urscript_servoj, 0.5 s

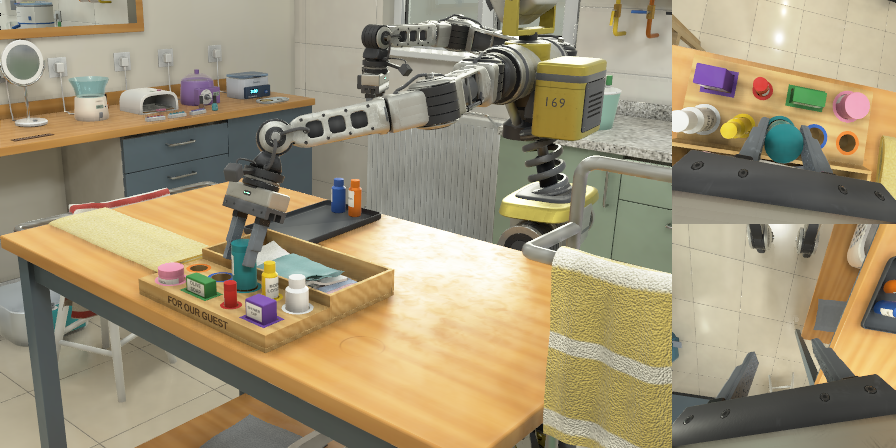R joints 100 10 -92 86 -80 90 -121, 429 25 183, 0 1 -100, -31 95 1, 75. L joints 91 103 -103 58 81 -61 -140, 201 812 89, 6 39 -92, 99 -17 0, 41. Torso joints 432. Base. Camera -644 1752 553, 54 -78 -31, -82 -57 1
servoj([1.7431, 0.1664, -1.6055, 1.5038, -1.3990, 1.5706, -2.1183]) # right
rq_move(81) # right
servoj([1.5924, 1.7985, -1.8032, 1.0201, 1.4153, -1.0683, -2.4407]) # left
rq_move(159) # left
set_torso([0.432])
set_base([0.000, 0.000, 0.0000])

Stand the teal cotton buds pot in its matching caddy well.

servoj([1.5870, 1.7919, -1.8283, 1.0125, 1.4327, -1.0438, -2.4388]) # left
rq_move(166) # left
set_base([0.000, 0.000, 0.0001])
